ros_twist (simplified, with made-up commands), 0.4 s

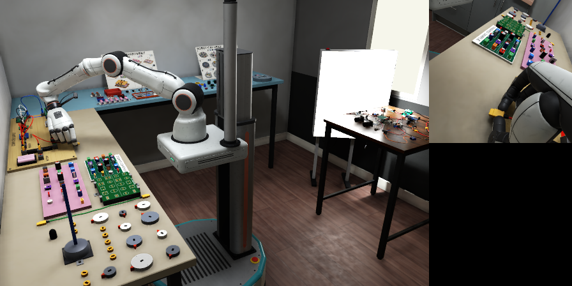R 524 -340 863, -18 2 -98, -2 100 2, 1, tips 25 50 154, 26 81 156, 9 64 90, -14 60 80, -31 59 72. Base. Camera 612 1348 1516, -41 -82 -39, -89 45 -2

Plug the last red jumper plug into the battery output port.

twist: {linear: {x: 0.018, y: 0.012, z: 0.076}, angular: {x: 0.00, y: -0.15, z: 0.00}}
gripper: {position: 0.000}
thumb: {thumb_x: 0.000, thumb_y: 0.000, thumb_z: 0.000}
index: {index_x: 0.000, index_y: 0.000, index_z: 0.000}
middle: {middle_x: 0.000, middle_y: 0.000, middle_z: 0.000}
ring: {ring_x: 0.000, ring_y: 0.000, ring_z: 0.000}
little: {little_x: 0.000, little_y: 0.000, little_z: 0.000}
cmd_vel: {linear: {x: 0.000, y: 0.000}, angular: {z: 0.000}}
